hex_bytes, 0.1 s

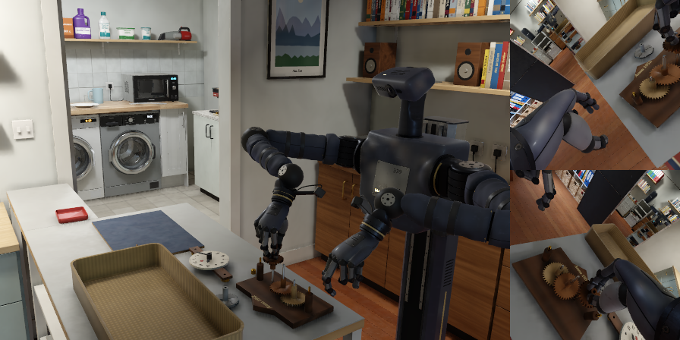R 60 545 1190, -2 100 -2, -53 -2 -85, 6, tips 14 35 124, 24 54 126, 6 58 125, -10 42 56, -22 41 51. L 214 536 994, 0 100 0, 91 0 41, 52, tips 15 -13 124, 24 -80 126, 6 -81 125, -10 -40 66, -21 -39 60. Base. Camera 666, 0 25 97, 100 -1 0

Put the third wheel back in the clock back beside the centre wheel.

8027FF882800800800FFF800800800800800800800800800800800800800800800800800800800800800742800800800800800800800800800800800800800800800800800800
